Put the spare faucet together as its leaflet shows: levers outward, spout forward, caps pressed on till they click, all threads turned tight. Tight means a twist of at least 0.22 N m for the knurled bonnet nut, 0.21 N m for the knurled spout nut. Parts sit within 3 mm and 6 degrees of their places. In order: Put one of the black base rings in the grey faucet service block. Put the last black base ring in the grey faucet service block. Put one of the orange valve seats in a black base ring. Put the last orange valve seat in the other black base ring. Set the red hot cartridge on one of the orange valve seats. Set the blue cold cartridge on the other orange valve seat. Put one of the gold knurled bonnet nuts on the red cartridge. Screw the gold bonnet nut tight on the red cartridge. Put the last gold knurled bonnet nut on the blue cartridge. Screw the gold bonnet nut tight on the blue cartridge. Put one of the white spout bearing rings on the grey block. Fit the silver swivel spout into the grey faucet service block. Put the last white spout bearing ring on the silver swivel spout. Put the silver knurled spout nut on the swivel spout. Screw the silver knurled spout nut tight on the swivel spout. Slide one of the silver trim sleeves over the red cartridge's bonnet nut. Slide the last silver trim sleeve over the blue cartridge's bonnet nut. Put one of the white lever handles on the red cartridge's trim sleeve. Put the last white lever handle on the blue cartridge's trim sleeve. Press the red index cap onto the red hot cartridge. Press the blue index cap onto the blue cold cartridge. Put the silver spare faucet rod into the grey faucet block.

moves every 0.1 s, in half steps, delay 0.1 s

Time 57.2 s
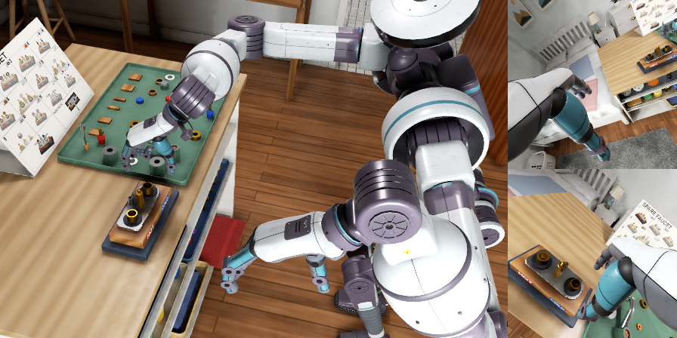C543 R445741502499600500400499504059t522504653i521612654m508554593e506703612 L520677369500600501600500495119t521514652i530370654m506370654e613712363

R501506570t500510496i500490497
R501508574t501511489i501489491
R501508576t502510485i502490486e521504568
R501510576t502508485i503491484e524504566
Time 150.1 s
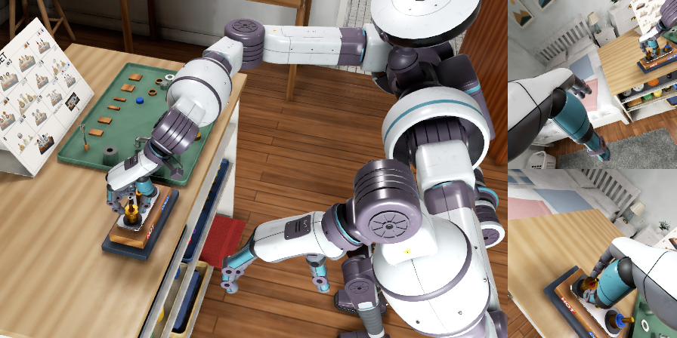C543 R439746468500600500401500486016t521533653i523584654m509555580e503694581 L520677369500600501600500495119t521514652i530370654m506370654e613712363

Rt487500500i513500500
Rt482507500i518494500m500500503
Rt483511500i516490500
Rt491511500i508490500m500500502
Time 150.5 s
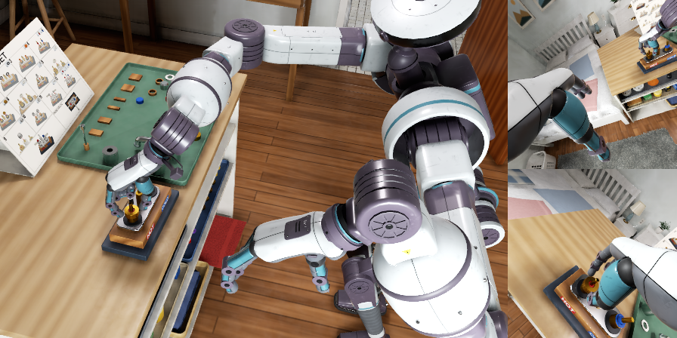C543 R439746468500600500401500486015t506534653i538584654m509555584e503694581 L520677369500600501600500495119t521514652i530370654m506370654e613712363

Rt502512500i500489499
Rt509513499i494488497
Rt512508500i494491498m500500501
Ri494493498
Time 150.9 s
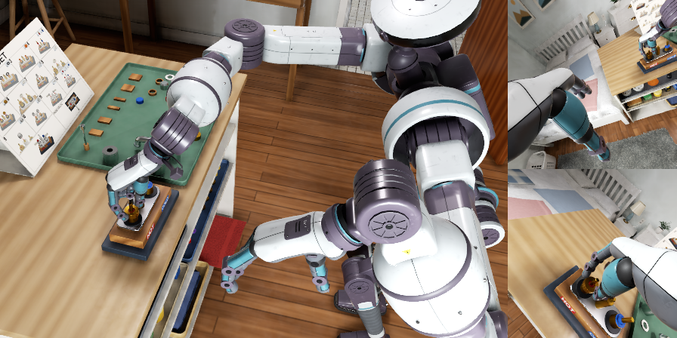C543 R439746468500600500401500486000t502544653i541574654m509555585e503694581 L520677369500600501600500495119t521514652i530370654m506370654e613712363

Rt511506500i494493498m500500501
Rt512506499i493494497
Rt513506498i492494497m500500501
Rt515506498i491494497
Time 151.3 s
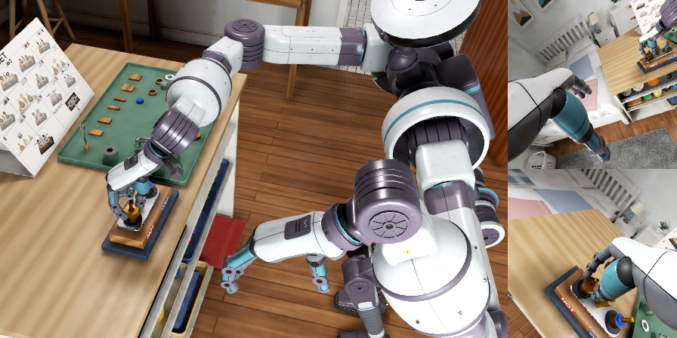C543 R439746468500600500401500486005t506540654i537577655m508555586e503694581 L520677369500600501600500495119t521514652i530370654m506370654e613712363

Rt515508497i491493497
Rt514510497i492492497
Rt512511497i494490497
Rt506500500i495501500
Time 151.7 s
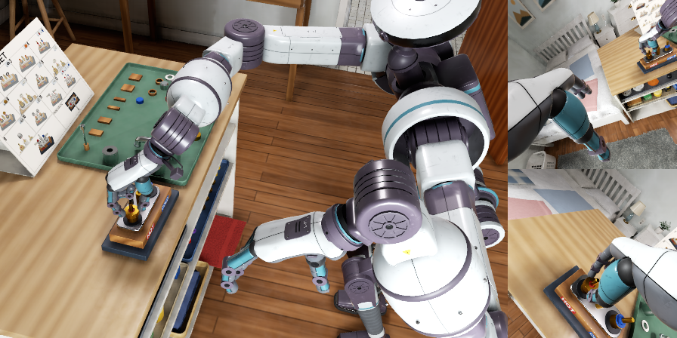C543 R439746468500600500401500486013t517535653i526582655m508555587e503694581 L520677369500600501600500495119t521514652i530370654m506370654e613712363

Rt503498500i498503500
R500500500t501496500i499505500
Rt498497499i503503499
Rt490500499i509501499
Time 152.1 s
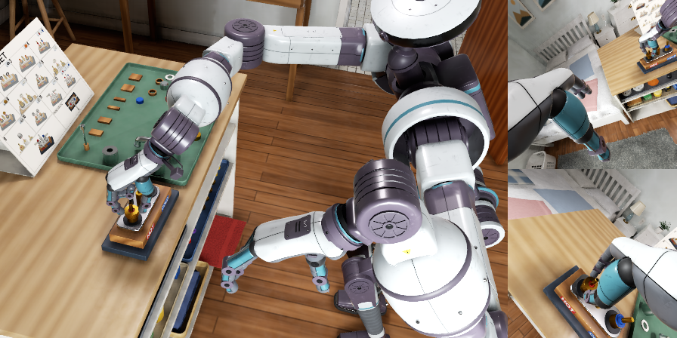C543 R439746468500600500401500486019t521532654i523587655m509555587e503694581 L520677369500600501600500495119t521514652i530370654m506370654e613712363

Rt483505500i516495500
Rt481510500i517491500
Rt488511500i512490500
Rt498511499i503490499
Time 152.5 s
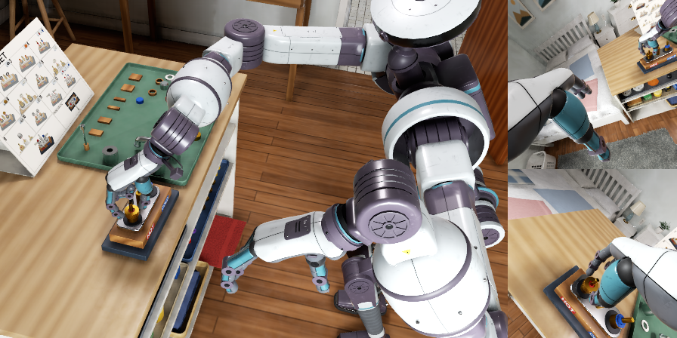C543 R439746468500600500401500486011t502536654i541581655m509555587e503694581 L520677369500600501600500495119t521514652i530370654m506370654e613712363

R500500500500502500500t507512499i496489498
Rt510512499i493488497
Rt511507500i494492498
Rt511506500i494493498
